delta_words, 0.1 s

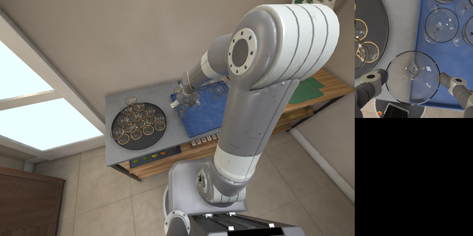R 37 651 522, -11 96 24, 91 0 41, 83, tips 0 -56 176, 30 111 168, 0 51 178, -30 101 173. Camera 859, 0 84 55, 100 0 0

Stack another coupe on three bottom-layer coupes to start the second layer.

R left 41 up 30 near 13 ccw 1 close 15t500505500i500500500m500492500r500500500
